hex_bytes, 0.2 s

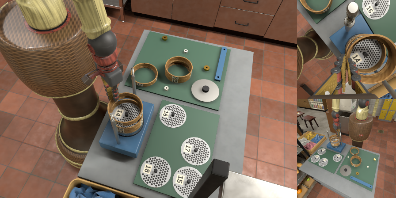R -131 769 509, 0 100 0, 63 0 -78, 2. Base. Camera 959, 0 84 54, 100 0 0

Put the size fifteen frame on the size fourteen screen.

80A7E97FE800800800FF5800800800
